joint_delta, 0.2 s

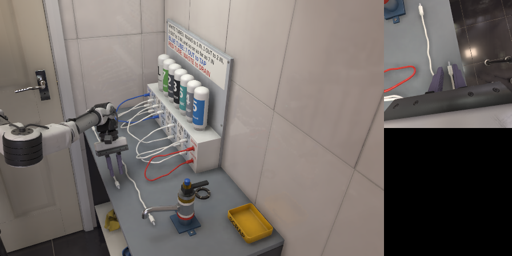R joints 76 96 -100 124 71 -99 138, 628 -204 66, 1 -46 -89, -100 -1 -1, 23. Torso joints 646. Base. Camera 421 -1169 856, 40 75 -52, 90 -44 5

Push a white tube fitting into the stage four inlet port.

R496494492496494500505500 B500500500
